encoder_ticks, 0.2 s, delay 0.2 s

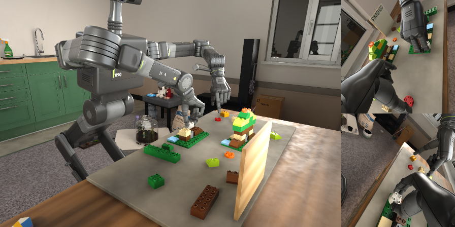R joints 107 20 -113 102 104 -33 -17, 421 61 790, 0 -1 -100, 0 100 -1, 23, tips 14 26 124, 23 64 125, 5 65 125, -10 43 56, -22 42 51. L joints 109 68 -109 118 88 -43 1, 460 221 830, 0 0 -100, -66 75 0, 72, tips 15 12 123, 16 -106 124, 6 -44 75, -10 -40 66, -22 -40 59. Torso joints 189. Base. Camera 880 -691 1117, -57 76 -31, 80 60 1
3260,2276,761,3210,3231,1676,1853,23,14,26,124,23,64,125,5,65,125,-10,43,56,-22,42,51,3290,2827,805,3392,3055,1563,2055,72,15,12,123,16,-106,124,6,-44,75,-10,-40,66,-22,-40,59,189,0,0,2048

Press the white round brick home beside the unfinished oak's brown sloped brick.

3253,2273,765,3198,3235,1673,1843,9,17,58,111,21,47,119,5,50,118,-10,43,56,-21,41,52,3290,2827,805,3392,3055,1563,2055,43,15,-10,115,15,-87,121,6,-44,74,-10,-40,66,-21,-40,59,189,0,0,2048
